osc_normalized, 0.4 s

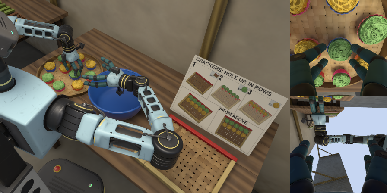R 365 -107 242, 7 99 -9, -100 7 0, 112, tips 19 -66 131, 19 66 131, -19 66 131, -19 -66 131. L 481 120 63, 0 0 -100, -25 -97 0, 47, tips 19 31 131, 19 -32 131, -19 -32 131, -19 32 131. Base. Camera -223 -549 908, 62 22 -75, 40 -91 6

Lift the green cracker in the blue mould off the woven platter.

[0.000, 0.000, 0.000, 0.000, 0.000, 0.000, -1.00, 0.000, 0.000, 0.000, 0.000, 0.000, 0.000, 0.000, 0.000, 0.000, 0.000, 0.000, 0.000, 0.003, 0.005, -0.063, 0.000, 0.000, 0.000, 0.17, 0.000, 0.010, 0.006, 0.000, -0.011, 0.005, 0.000, -0.011, 0.005, 0.000, 0.011, 0.005, 0.000, 0.000, 0.000]
